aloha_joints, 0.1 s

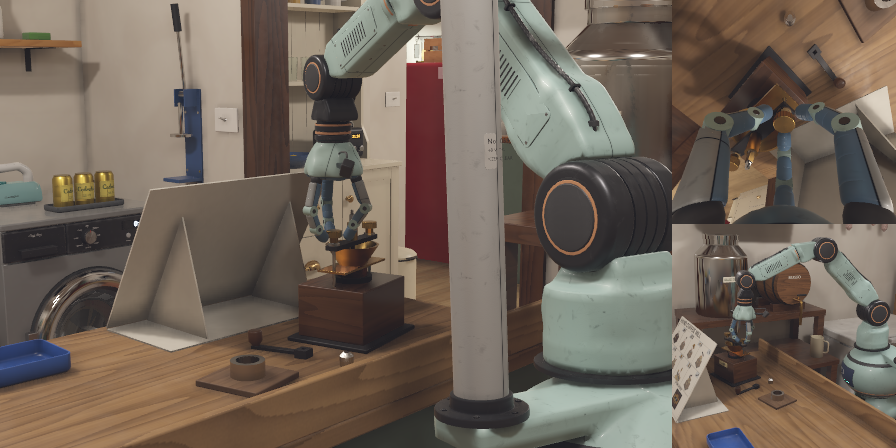R joints -4 34 78 -1 62 -43, 579 34 191, 1 -1 -100, 68 73 0, 31, tips 0 -24 146, 21 12 147, -21 12 146. Torso joints 312. Base. Camera -760 713 457, 88 -45 -17, -45 -89 -1
[-0.064, 0.593, 1.369, -0.019, 1.084, -0.744, 0.22, 0.000, -0.024, 0.146, 0.021, 0.012, 0.147, -0.021, 0.012, 0.146, 0.312, 0.000, 0.000, 0.000]

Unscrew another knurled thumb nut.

[-0.064, 0.594, 1.368, -0.019, 1.086, -0.254, 0.22, 0.000, -0.024, 0.146, 0.020, 0.012, 0.147, -0.020, 0.012, 0.147, 0.312, 0.000, 0.000, 0.000]
